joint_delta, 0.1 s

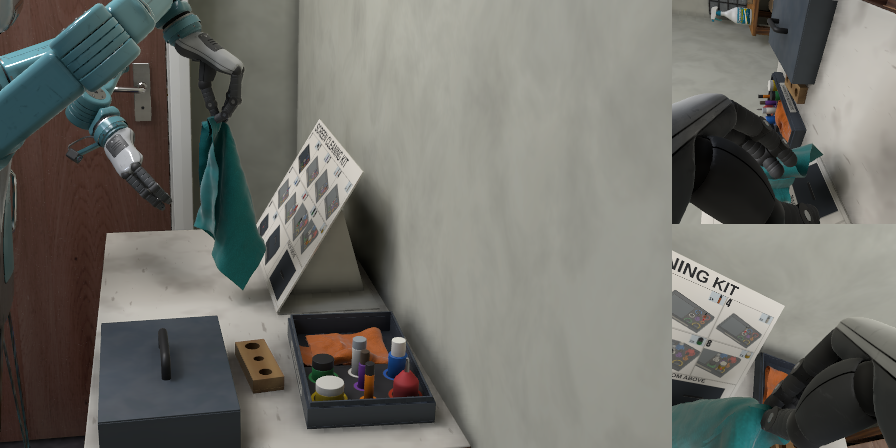R joints 148 36 -101 104 92 -105 98, 509 -208 333, 0 0 -100, 77 -63 0, 0, tips 14 38 124, 18 50 125, 5 47 124. L joints 121 15 -103 129 39 -51 34, 420 -95 158, 64 -12 -76, 9 99 -8, 36, tips 15 -21 125, 21 -72 125, 4 -73 125. Torso joints 200. Base. Camera 149 -1684 665, 34 88 -33, 94 -35 3

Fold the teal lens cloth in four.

R500494494490502487522500t503517494i501486494m500498498 L479462484488418496475499t500500500i500500500m500500500
